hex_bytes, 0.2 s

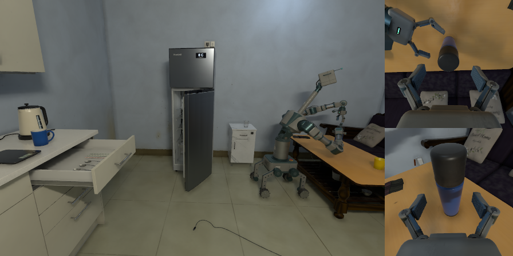R 1749 642 2217, 61 33 72, 76 1 -65, 96. L 1766 510 2264, 0 100 -1, 13 1 99, 96. Base. Camera 834, 0 26 97, 100 0 0

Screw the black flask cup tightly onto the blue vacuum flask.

8318027B47F07B87F400082E7F77C380080080000E800800800
